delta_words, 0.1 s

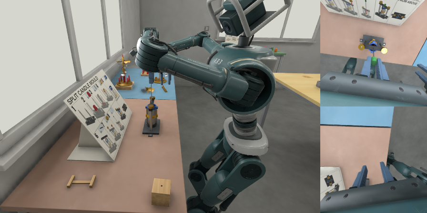R 40 385 1134, 0 100 -1, 98 0 22, 38. L -38 287 879, 1 100 2, 10 -2 100, 16. Base. Camera 558, 1 44 90, 100 -2 0

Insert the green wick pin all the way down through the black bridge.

R right 0 L down 19 close 6 B500500500
